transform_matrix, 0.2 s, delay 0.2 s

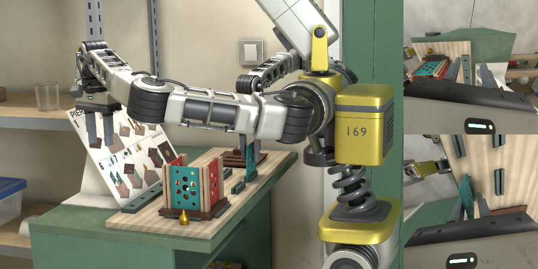R 296 -194 937, 0 0 -100, 100 4 0, 28. L 520 234 1075, 0 0 -100, 98 -22 0, 45. Base. Camera -365 1546 1440, 41 -88 -23, -91 -42 -4
right matrix: -0.038 0.999 0.001 0.296 0.999 0.038 -0.004 -0.194 -0.004 0.001 -1.000 0.937; gripper: 0.028
left matrix: 0.218 0.976 0.004 0.520 0.976 -0.218 0.002 0.234 0.002 0.003 -1.000 1.075; gripper: 0.045
base: 0.000 0.000 0.000

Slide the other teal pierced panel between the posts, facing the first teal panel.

right matrix: -0.038 0.999 0.001 0.296 0.999 0.038 -0.004 -0.194 -0.004 0.001 -1.000 0.934; gripper: 0.000
left matrix: 0.217 0.976 0.004 0.520 0.976 -0.217 0.001 0.235 0.002 0.003 -1.000 1.074
